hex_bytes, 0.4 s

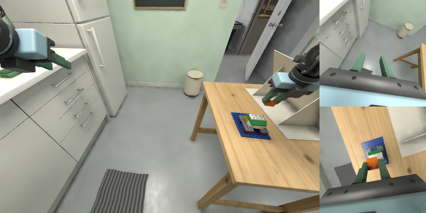R 443 298 368, 6 96 29, 98 0 -19, 31. L -290 137 328, -4 67 74, 100 -1 7, 42. Base. Camera 480, 0 67 74, 100 0 0

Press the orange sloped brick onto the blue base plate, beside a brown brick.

959949BFD8187FC7D7D018008008008008008009E9800800800
